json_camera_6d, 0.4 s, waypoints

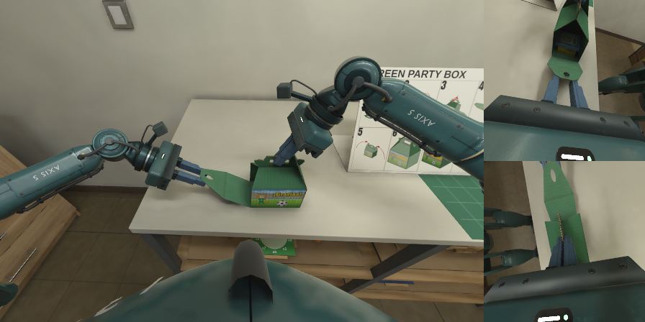R 87 -5 433, -47 62 62, 0 -71 71, 2. L -102 42 480, 86 36 37, 1 71 -71, 21. Base. Head 2 45. Camera 1301, 0 -71 -71
{"right": {"position": [0.087, -0.005, 0.433], "rotation": [-0.883, -0.332, -0.333, -0.001, -0.707, 0.707], "gripper": 0.002}, "left": {"position": [-0.102, 0.042, 0.480], "rotation": [0.514, -0.610, -0.603, 0.008, 0.706, -0.708], "gripper": 0.021}, "base": [0.000, 0.000, 0.000], "head": [0.032, 0.785]}

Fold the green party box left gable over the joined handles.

{"right": {"position": [0.087, -0.005, 0.433], "rotation": [-0.884, -0.330, -0.331, -0.001, -0.706, 0.708], "gripper": 0.000}, "left": {"position": [-0.050, 0.006, 0.445], "rotation": [0.371, -0.660, -0.653, 0.007, 0.705, -0.709], "gripper": 0.021}, "base": [0.000, 0.000, 0.000], "head": [0.032, 0.785]}
